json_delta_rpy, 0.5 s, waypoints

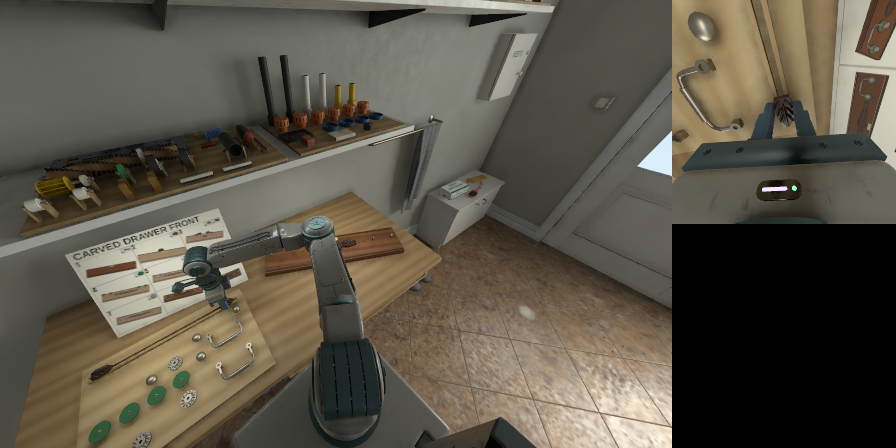R 550 115 32, -1 0 -100, 97 -23 -1, 26. Base. Camera -14 94 763, 55 -50 -67, -67 -74 0

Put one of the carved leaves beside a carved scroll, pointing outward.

{"arm": {"position": {"x": -0.1, "y": -21.0, "z": 48.7}, "rotation": {"roll": 0.0, "pitch": -0.1, "yaw": -9.0}, "grip": 0.13}}
